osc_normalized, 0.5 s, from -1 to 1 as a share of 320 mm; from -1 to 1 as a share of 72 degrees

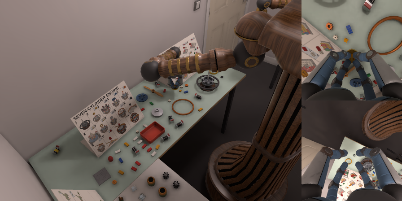R 435 -300 1116, 0 0 -100, 10 100 0, 43, tips 0 -32 179, 32 0 179, 0 31 179, -32 0 179. L 617 247 889, 1 0 -100, -98 -20 -1, 14, tips 0 18 178, 17 0 179, 0 -16 178, -17 0 179. Base. Camera -409 981 1965, 64 -32 -70, -52 -85 -9

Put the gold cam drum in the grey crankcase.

[0.000, 0.000, 0.000, 0.000, 0.000, 0.000, 0.56, 0.000, 0.000, 0.000, 0.000, 0.000, 0.000, 0.000, 0.000, 0.000, 0.000, 0.000, 0.000, -0.093, -0.298, 0.194, 0.005, 0.005, -0.486, 0.99, 0.000, 0.000, 0.000, 0.000, 0.000, 0.000, 0.000, 0.000, 0.000, 0.000, 0.000, 0.000, 0.000, 0.000, 0.000]
